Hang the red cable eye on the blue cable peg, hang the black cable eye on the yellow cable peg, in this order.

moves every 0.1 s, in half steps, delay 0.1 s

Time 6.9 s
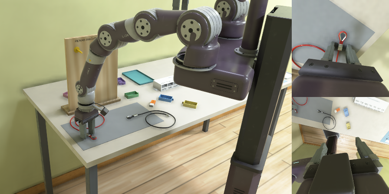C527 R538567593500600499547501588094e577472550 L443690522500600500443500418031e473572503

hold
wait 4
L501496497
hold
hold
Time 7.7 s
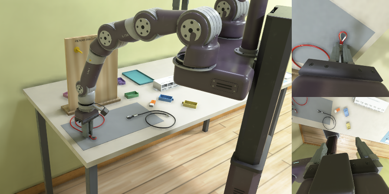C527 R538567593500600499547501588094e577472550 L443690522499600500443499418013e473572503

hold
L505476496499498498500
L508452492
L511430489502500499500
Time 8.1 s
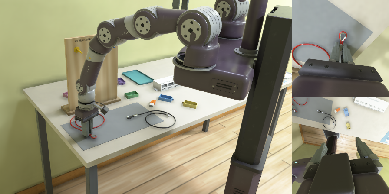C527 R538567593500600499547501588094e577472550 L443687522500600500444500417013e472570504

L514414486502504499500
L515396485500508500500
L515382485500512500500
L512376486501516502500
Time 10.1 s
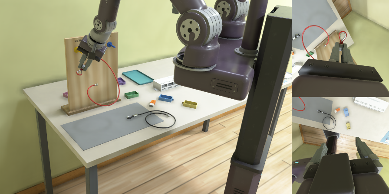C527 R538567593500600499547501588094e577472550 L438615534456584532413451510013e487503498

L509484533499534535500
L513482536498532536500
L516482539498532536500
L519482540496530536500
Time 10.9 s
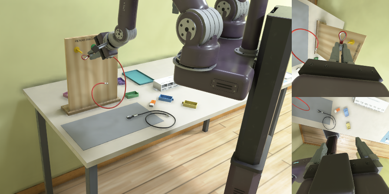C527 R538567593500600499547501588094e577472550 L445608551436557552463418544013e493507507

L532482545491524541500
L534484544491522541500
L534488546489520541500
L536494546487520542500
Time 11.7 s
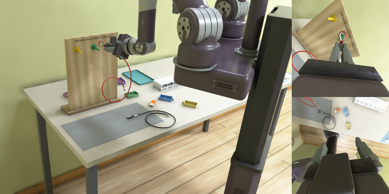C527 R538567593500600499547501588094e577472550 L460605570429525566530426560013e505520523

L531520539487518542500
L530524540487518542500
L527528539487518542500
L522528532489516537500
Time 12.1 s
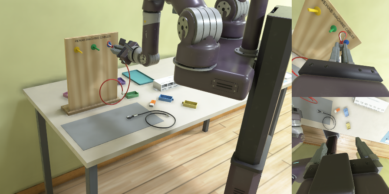C527 R538567593500600499547501588094e577472550 L467610580434508575561449560013e509537530

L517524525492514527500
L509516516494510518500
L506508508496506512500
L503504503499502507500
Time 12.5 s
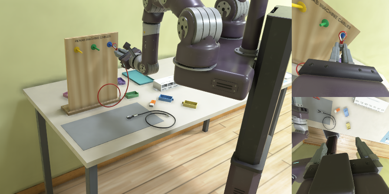C527 R538567593500600499547501588094e577472550 L469615585439501579573462557013e509546532

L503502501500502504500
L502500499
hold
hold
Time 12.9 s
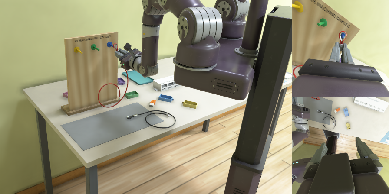C527 R538567593500600499547501588094e577472550 L470615585439500579574464557013e509547532

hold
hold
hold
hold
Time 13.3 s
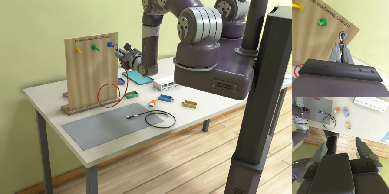C527 R538567593500600499547501588094e577472550 L470615585439500579574464557013e509547532

L502496495
hold
L500498496
hold
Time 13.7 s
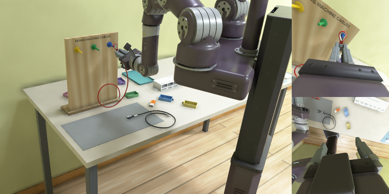C527 R538567593500600499547501588094e577472550 L470615585439500579574464557013e508547532

L501502502
L503508512
L503514518
L502514521
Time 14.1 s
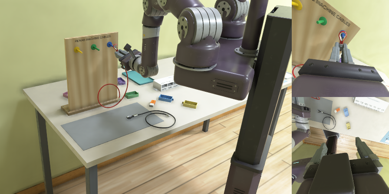C527 R538567593500600499547501588094e577472550 L470617587439500579574464557013e509548532

L501510517
L496504512
L492500508
L490496508
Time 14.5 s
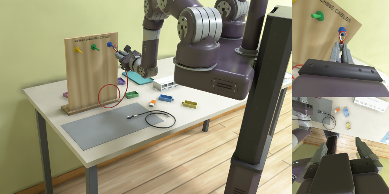C527 R538567593500600499547501588094e577472550 L469619591439500579574464557013e510551533

L490498508
L491498510
L489498511
L488498514
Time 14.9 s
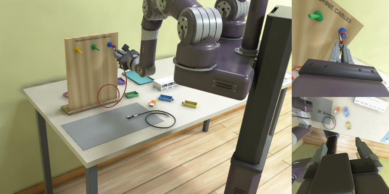C527 R538567593500600499547501588094e577472550 L467619594439500579574464557013e509552533

L487496516
L486496514
L488498512
L492502508
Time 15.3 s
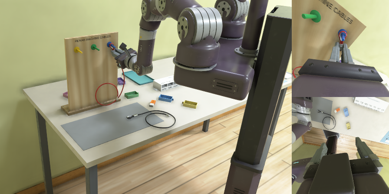C527 R538567593500600499547501588094e577472550 L464619598439500579574464557013e507553533

L497502503
hold
hold
hold
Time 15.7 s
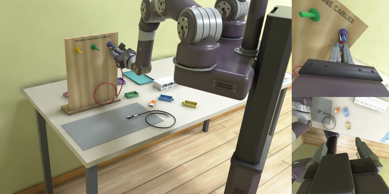C527 R538567593500600499547501588094e577472550 L463619599439500579574464557013e507554533

hold
hold
hold
L501498497500500500525
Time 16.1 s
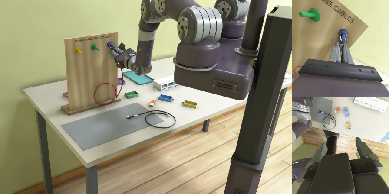C527 R538567593500600499547501588094e577472550 L463619599439500579574464557013e507554533

hold
hold
hold
L502498495
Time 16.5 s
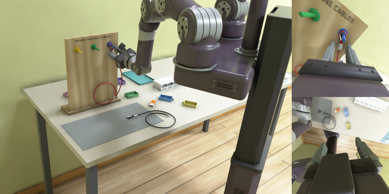C527 R538567593500600499547501588094e577472550 L463620599439500579574464557038e507554533

L511498485
L522498469
L536496452
L546498440499500498500
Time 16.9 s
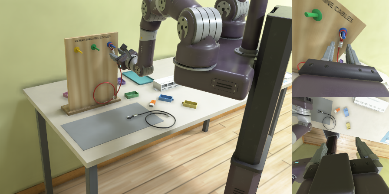C527 R538567593500600499547501588094e577472550 L466620595439500579574464557038e508553533

L538504450497498488500
L523516467494496474500
L514522477492494466500
L512522478491494463500
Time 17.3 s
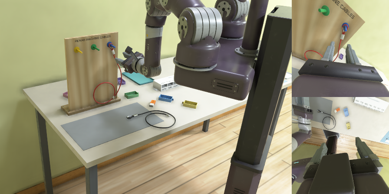C527 R538567593500600499547501588094e577472550 L473623585439514578566455560038e512546533

L514522477491494463500
L515522479491496463500
L517524478491496463500
L514522477491494463500
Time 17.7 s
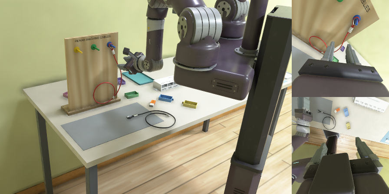C527 R538567593500600499547501588094e577472550 L476627582442533575552445565038e512540532

L516522476489494463500
L516524476489494463500
L516524476489494463500
L519522477489492463500
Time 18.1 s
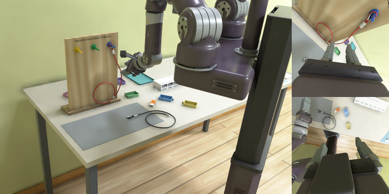C527 R538567593500600499547501588094e577472550 L479633577451553569533439571038e511534531

L521522478489492463500
L521524478489492463500
L521526478487490464500
L522526480485488465500
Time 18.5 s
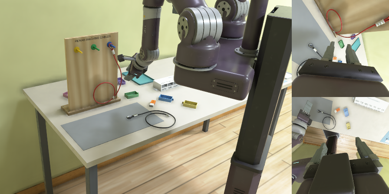C527 R538567593500600499547501588094e577472550 L483638573463570561512439578038e509529529

L520528481484488468500
L521530483482486468500
L522532484481482471500
L522534486480482472500
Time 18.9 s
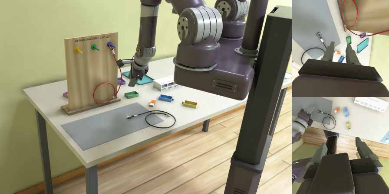C527 R538567593500600499547501588094e577472550 L487645570476584548490448585038e507528528

L522538491480480474500
L520542492479478476500
L518544492476478480500
Re502500499 L515548494477478481500e498540522
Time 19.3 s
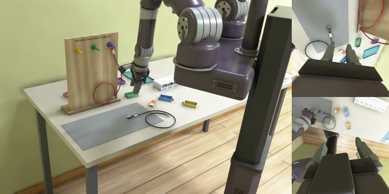C527 R538567593500600499547501588094e577472550 L491654568486594531468466589038e507532531

Re500502500 L512544497480482484500e494538526
Re500502500 L505536496485486489500e495536519
Re500502500 L502532495486486493500e498534512
L503534497486486493500
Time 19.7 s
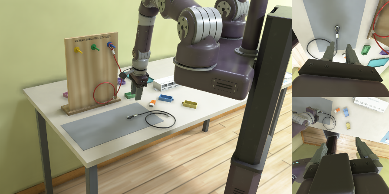C527 R538567593500600499547501588094e577472550 L493664568493599516454483587038e507541535

L503542497484484492500
L501546497484484492500
L501536497487486495500
L501524497492490497500
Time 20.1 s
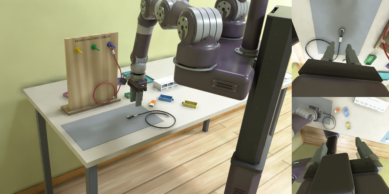C527 R538567593500600499547501588094e577472550 L493674567498600502443498582038e507554536

L501512497497494497500
L500506496497498499500
L499502498
L501500497500500500500
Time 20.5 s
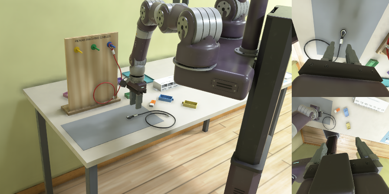C527 R538567593500600499547501588094e577472549 L493676567499600499441500581038e507558536

hold
hold
hold
L500502500
L502524504
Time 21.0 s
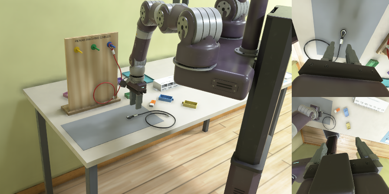C527 R538567593500600499547501588094e577472550 L493676567500600499441500580038e507558536

L500548506502498499500
L500556506
L500550504
L500536500
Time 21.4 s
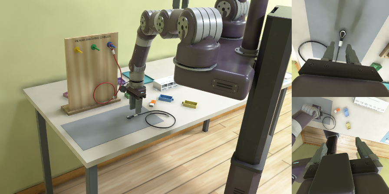C527 R538567593500600499547501588094e577472550 L493686569500600499440501580038e508571533

L501522497
hold
hold
hold
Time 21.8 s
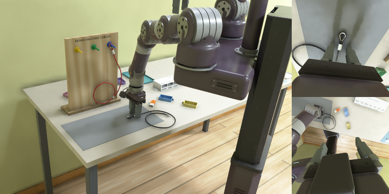C527 R538567593500600499547501588094e577472549 L493690569500600500440500580038e508575532

L501498497500500500462
hold
hold
hold
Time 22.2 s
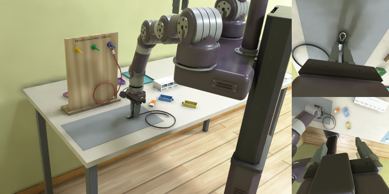C527 R538567593500600499547501588094e577472550 L494690569500600500440501580013e508575533

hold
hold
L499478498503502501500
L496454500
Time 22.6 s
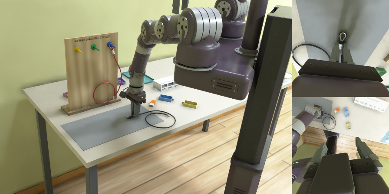C527 R538567593500600499547501588094e577472549 L494690569500600500440500580013e508575533

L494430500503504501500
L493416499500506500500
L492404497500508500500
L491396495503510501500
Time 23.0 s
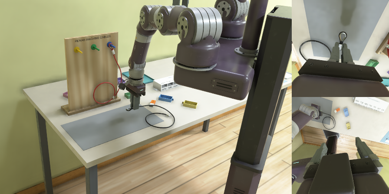C527 R538567593500600499547501588094e577472550 L492675569499600502443498582013e506554535

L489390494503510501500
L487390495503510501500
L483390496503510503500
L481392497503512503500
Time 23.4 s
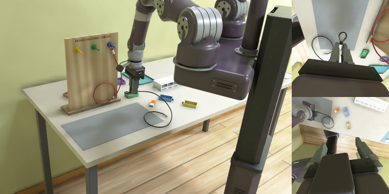C527 R538567593500600499547501588094e577472550 L490655569498600505449495586013e505537534

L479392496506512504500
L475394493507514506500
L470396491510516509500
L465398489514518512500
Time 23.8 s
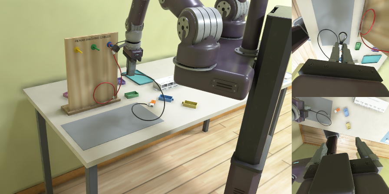C527 R538567593500600499547501588094e577472550 L484630568494599511458487590013e505513525

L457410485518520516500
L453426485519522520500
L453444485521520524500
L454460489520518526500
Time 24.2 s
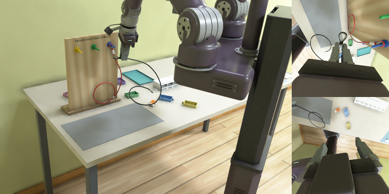C527 R538567593500600499547501588094e577472550 L476614566486596524472473592013e505502517

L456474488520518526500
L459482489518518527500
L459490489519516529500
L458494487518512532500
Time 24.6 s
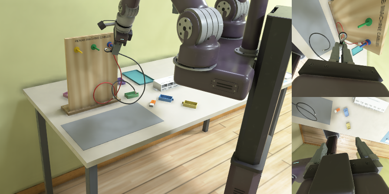C527 R538567593500600499547501588094e577472550 L467608565473587540492456590013e503498511

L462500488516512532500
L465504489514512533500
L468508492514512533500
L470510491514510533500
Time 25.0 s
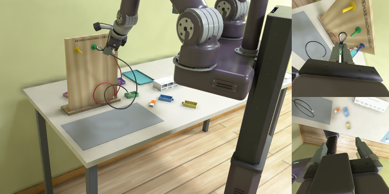C527 R538567593500600499547501588094e577472550 L457608563457572555514446583013e497503511

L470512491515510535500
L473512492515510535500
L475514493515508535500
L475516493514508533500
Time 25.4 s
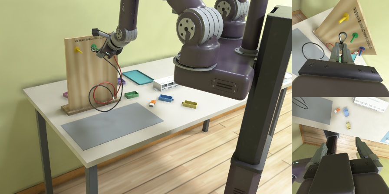C527 R538567593500600499547501588094e577472549 L451611562446554565534444575013e491513514

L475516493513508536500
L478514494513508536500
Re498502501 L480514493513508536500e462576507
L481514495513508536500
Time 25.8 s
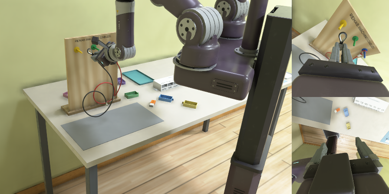C527 R538567593500600499547501588094e577472549 L445614561439533572552448568013e483528515

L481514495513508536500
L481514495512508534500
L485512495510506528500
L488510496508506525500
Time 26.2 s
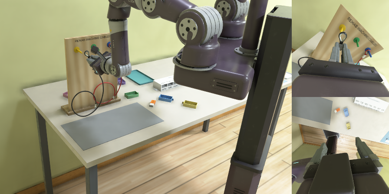C527 R538567593500600499547501588094e577472549 L441617560438513577566456561013e479540515

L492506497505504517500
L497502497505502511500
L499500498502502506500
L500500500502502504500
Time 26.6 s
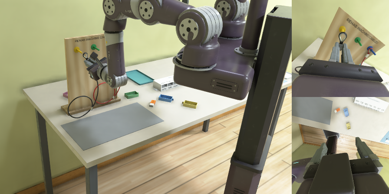C527 R538566593500600499547501588094e577472549 L439619560439501579573463557013e476549513

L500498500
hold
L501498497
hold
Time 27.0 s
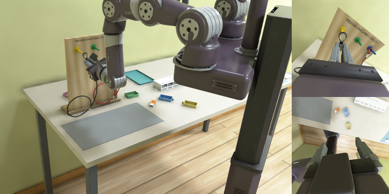C527 R538567593500600499547501588094e577472549 L439619560440500580574464556013e476550512

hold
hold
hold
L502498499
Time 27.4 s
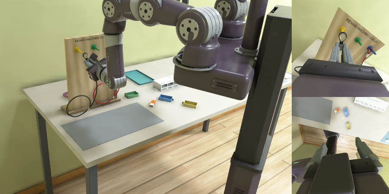C527 R538567593500600499547501588094e577472549 L439619560440500580574464556013e476550512

hold
hold
L495498509
L486498519
L483498522
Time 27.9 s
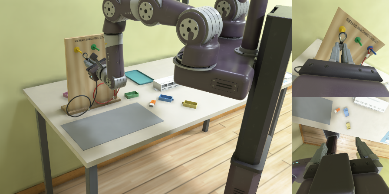C527 R538566593500600499547501588094e577472549 L438619561440500580574464556013e476550513

L485498521
L488496518
L490496513
L492498508
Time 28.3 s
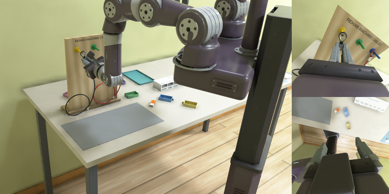C527 R538567593500600499547501588094e577472549 L435619566440500580574464556013e477551514

L492498508
L491498510
L490498513
L489498515
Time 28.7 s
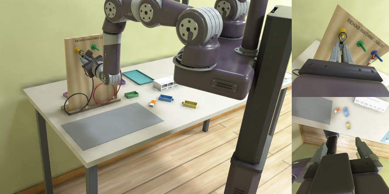C527 R538566593500600499547501588094e577472549 L433619569440500580574464556013e477551514

L487496516
L487496516
L489498515
L491500510
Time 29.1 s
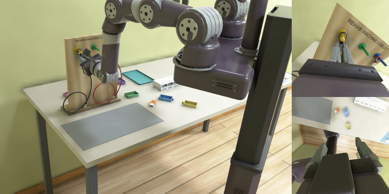C527 R538567593500600499547501588094e577472549 L430619573440500580574464556013e478552515

L495502504
L498500501
hold
hold
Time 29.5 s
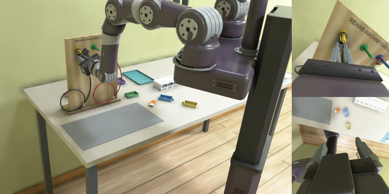C527 R538566593500600499547501588094e577472549 L428619575440499580574464556013e478553515

hold
hold
hold
hold
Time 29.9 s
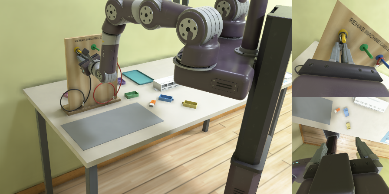C527 R538567593500600499547501588094e577472549 L428619575440500580574464556013e478553515

hold
L502500499500500500525
hold
L501498497
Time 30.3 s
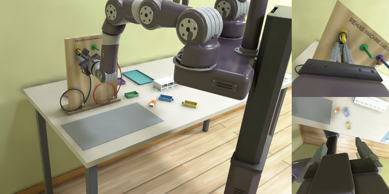C527 R538566593500600499547501588094e577472549 L428619575440500580574464556020e478553515

hold
L504498494
L515498483
L527496467
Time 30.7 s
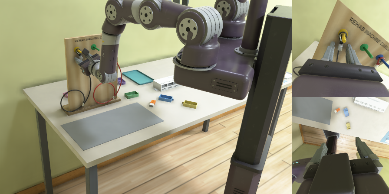C527 R538567593500600499547501588094e577472549 L429620574440500580574464556038e478553515

L542498446
L555498429
L559498423
L552498433
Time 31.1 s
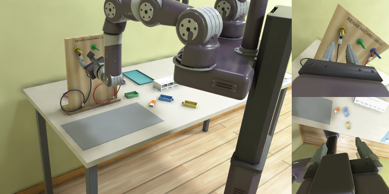C527 R538567593500600499547501588094e577472549 L438619562439500580574464557038e476550512

L532498458
hold
hold
hold
